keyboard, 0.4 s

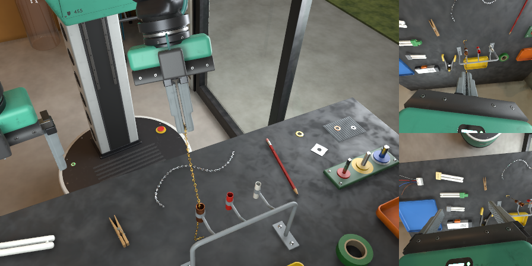R -249 383 303, 0 100 0, 86 0 51, 110. L -21 360 387, 18 90 -39, 98 -12 16, 3. Camera 637, 0 70 71, 100 0 0

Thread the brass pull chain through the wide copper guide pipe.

L> a24 f52 w50 x3
